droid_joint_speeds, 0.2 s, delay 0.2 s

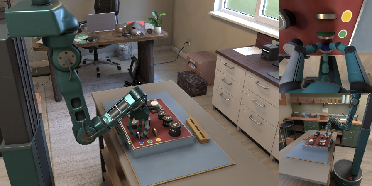R joints -15 1 123 33 -100 137, 359 137 93, -5 -1 -100, -31 -95 2, 26, tips 0 -21 153, 19 11 152, -18 11 152. Torso joints 716. Base. Camera 220 -1000 885, 11 89 -45, 99 -13 -1

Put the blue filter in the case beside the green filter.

[0.00, 0.18, 0.25, 0.07, -0.36, 0.25, 0.70, 0.000, 0.000, 0.000, 0.000, 0.000, 0.000, 0.000, 0.000, 0.000, 0.000, 0.000, 0.000, 0.00]
